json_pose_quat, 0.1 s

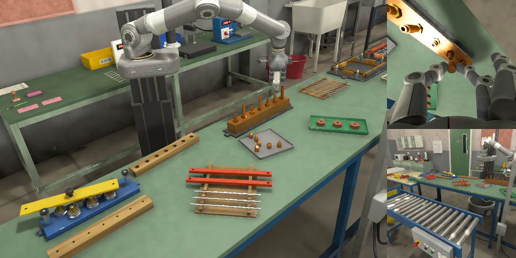R 111 668 148, -4 1 -100, -94 33 4, 13, tips 0 -19 175, 30 95 176, 0 18 178, -30 95 176. Base. Camera 1590 192 801, -87 2 -50, 7 99 -9
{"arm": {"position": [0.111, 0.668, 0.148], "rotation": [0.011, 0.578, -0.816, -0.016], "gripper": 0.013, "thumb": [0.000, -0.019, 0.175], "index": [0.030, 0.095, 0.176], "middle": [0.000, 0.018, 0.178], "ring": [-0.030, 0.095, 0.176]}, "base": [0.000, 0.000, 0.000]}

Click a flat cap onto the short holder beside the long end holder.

{"arm": {"position": [0.112, 0.668, 0.145], "rotation": [0.011, 0.577, -0.816, -0.017], "gripper": 0.000, "thumb": [0.000, 0.005, 0.164], "middle": [0.000, -0.021, 0.157], "ring": [-0.030, 0.095, 0.177]}, "base": [0.000, 0.000, 0.001]}
